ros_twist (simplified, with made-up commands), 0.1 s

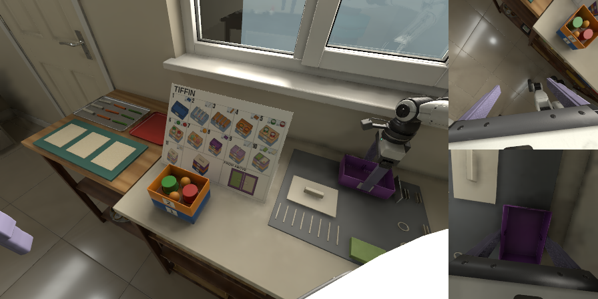R 347 -657 43, 0 -1 -100, 64 -77 1, 109. L 362 251 295, 0 0 -100, 0 -100 0, 128. Base. Head -24 44. Camera 145 -33 585, 66 -29 -70, -41 -91 0

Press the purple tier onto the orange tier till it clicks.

right_twist: {linear: {x: 0.000, y: 0.000, z: 0.000}, angular: {x: 0.00, y: 0.00, z: 0.00}}
right_gripper: {position: 0.099}
left_twist: {linear: {x: 0.000, y: 0.000, z: 0.000}, angular: {x: 0.00, y: 0.00, z: 0.00}}
left_gripper: {position: 0.128}
cmd_vel: {linear: {x: 0.000, y: 0.000}, angular: {z: 0.00}}
head: {pan: 0.00, tilt: 0.00}
